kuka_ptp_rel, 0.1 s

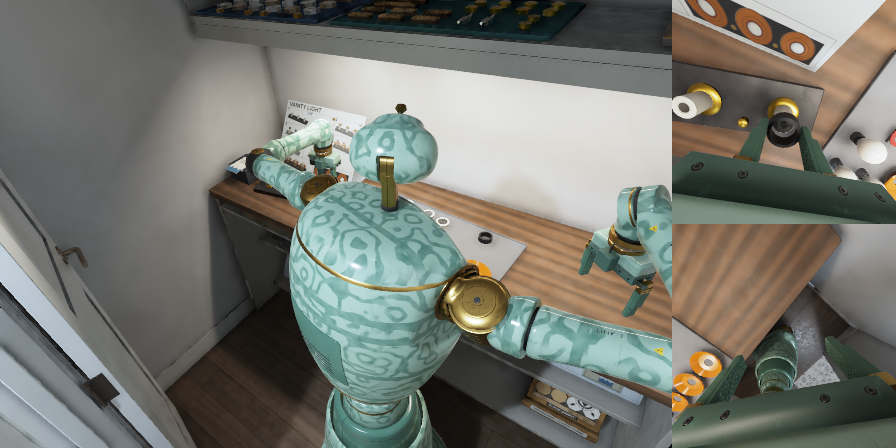R joints 126 74 -97 124 -118 129 -152, 370 -335 1087, -2 0 -100, -39 -92 1, 110. L joints 114 99 -108 90 121 -104 46, 336 624 936, 0 -1 -100, 38 -92 2, 42. Torso joints 300. Base. Camera -362 -483 1772, 42 66 -63, 79 -60 -10

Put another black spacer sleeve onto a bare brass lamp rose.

L: PTP_REL {A1 -0.38, A2 -0.07, A3 -0.53, A4 -0.14, A5 -0.47, A6 1.23, A7 -0.64}
L: GRIP(38.2)
